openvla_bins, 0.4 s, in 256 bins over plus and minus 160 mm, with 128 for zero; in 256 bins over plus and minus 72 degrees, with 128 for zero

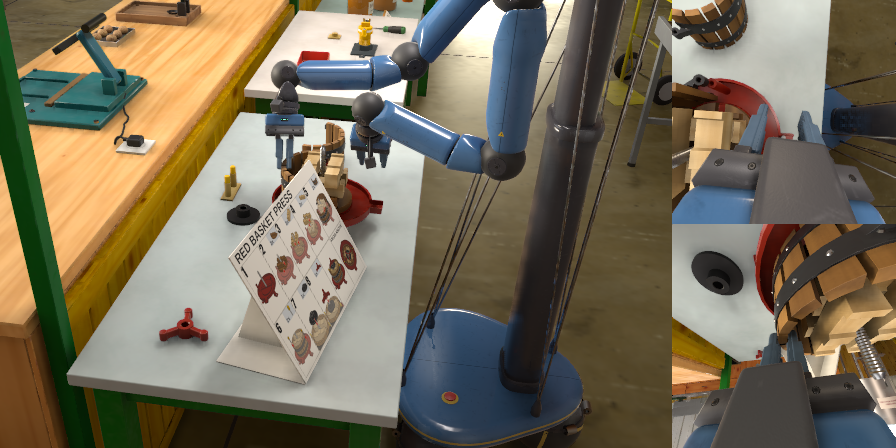R -129 -149 1826, -2 100 -2, 100 2 2, 13. L 95 -164 1856, 10 43 90, 97 14 -17, 45. Base. Camera 1761, 3 -85 -53

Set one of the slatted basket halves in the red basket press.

136 129 127 128 128 128 0 128 128 128 128 128 128 122 128 128 128
